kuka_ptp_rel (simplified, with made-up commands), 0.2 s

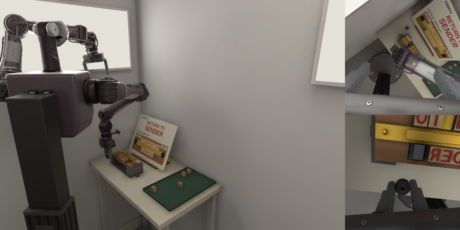R joints 81 21 -119 95 -58 -11 17, 408 -75 85, 0 0 -100, -56 -83 0, 24. L joints 165 0 -131 88 -38 68 -164, 452 -42 613, 13 -9 -99, 9 -99 10, 110. Torso joints 871. Base. Camera -885 -577 738, 96 6 -28, 6 -100 -1

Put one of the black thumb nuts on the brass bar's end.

R: PTP_REL {A1 6.42, A2 4.76, A3 -3.25, A4 8.35, A5 1.11, A6 1.16, A7 -15.43}
R: GRIP(16.6)
L: PTP_REL {A1 0.09, A2 -0.13, A3 -0.15, A4 -0.36, A5 0.00, A6 0.36, A7 -0.16}
SET_torso({t1 -2.1})
